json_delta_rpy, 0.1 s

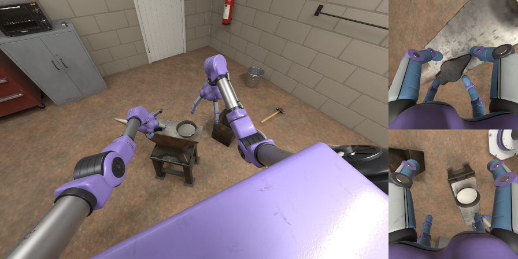R 628 -386 212, 0 0 -100, 19 98 0, 195, tips 0 -110 179, 109 0 179, 0 109 179, -109 0 179. L 789 -38 32, 38 -21 -90, -52 -85 -2, 113, tips 0 66 179, 48 0 179, 0 -66 179, -48 0 179. Camera 88 -31 823, 56 -26 -79, -42 -91 0

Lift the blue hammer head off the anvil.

{"left": {"grip": 0.57, "index": {"index_x": -3.6, "index_y": 0.0, "index_z": 0.1}, "ring": {"ring_x": 3.6, "ring_y": 0.0, "ring_z": 0.1}}}
